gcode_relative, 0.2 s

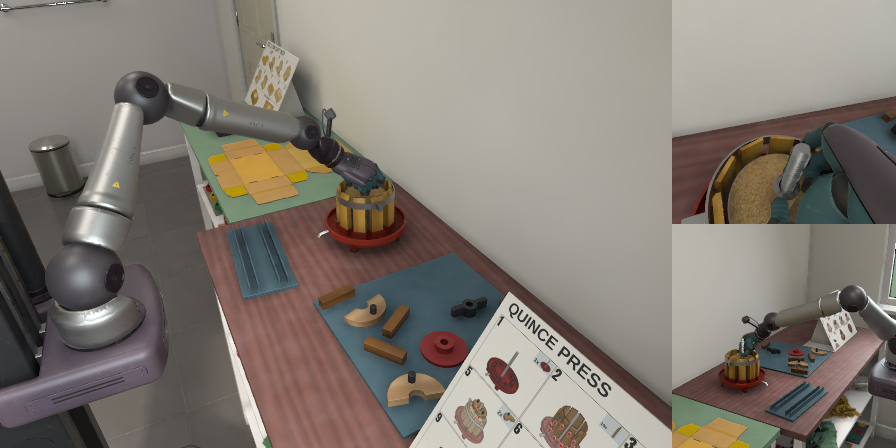R 694 256 139, 27 32 -91, 77 -64 0, 11, tips 17 28 108, 17 63 109, 6 45 63, -10 43 56, -22 42 51. Base. Camera 222 -763 736, 30 79 -53, 92 -38 -5

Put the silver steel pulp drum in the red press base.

G91 G1 X0.5 Y0.2 Z-2.0 A0.0 B0.0 C0.0 S0.0
M100 (thumb) -0.7 -4.5 3.8
M100 (index) -1.5 4.5 4.4
